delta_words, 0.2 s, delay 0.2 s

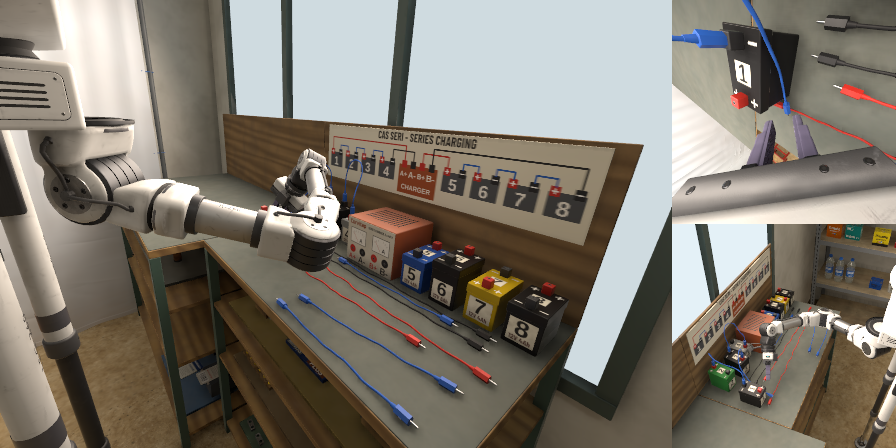R -179 314 940, -52 80 29, 72 60 -36, 25. Base. Camera 410, 1 33 94, 100 -4 0

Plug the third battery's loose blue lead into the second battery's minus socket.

R right 8 down 24 away 5 tipaway 3 ccw 13 tipleft 11 B500500500
